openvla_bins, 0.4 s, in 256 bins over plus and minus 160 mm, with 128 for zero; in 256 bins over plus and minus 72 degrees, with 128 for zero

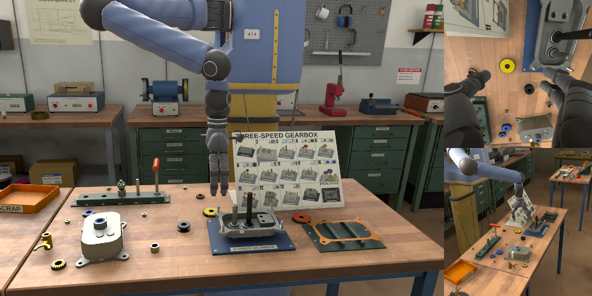R -18 107 1045, -2 97 24, 13 24 -96, 103, tips 0 -67 177, 15 60 178, -15 58 178. Base. Camera 552, 2 -95 -31

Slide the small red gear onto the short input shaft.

102 136 175 131 126 128 123 128 137 127 128 116 121 128 116 119 128 128 128
